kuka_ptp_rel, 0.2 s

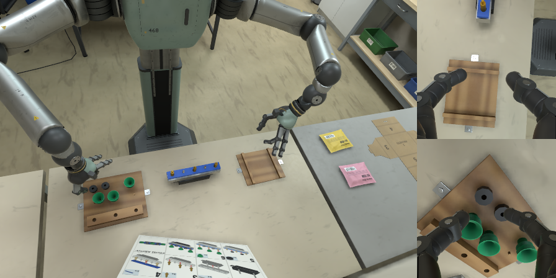R joints 88 56 -110 93 -68 -2 -17, 515 -366 85, 0 0 -100, -81 59 0, 40, tips 0 -29 145, 23 103 129, 0 28 146, -23 102 129. L joints 73 70 -71 98 -75 22 121, 513 312 233, 5 -53 -85, -100 -2 -5, 46, tips 0 32 145, 23 -103 129, 0 -31 147, -23 -102 129. Torso joints 857. Base. Camera 910 -149 972, -47 27 -84, 27 95 15

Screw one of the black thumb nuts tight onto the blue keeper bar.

R: PTP_REL {A1 -0.38, A2 -0.08, A3 -0.08, A4 -0.37, A5 0.40, A6 -0.10, A7 -0.28}
R: GRIP(39.6)
L: GRIP(45.9)
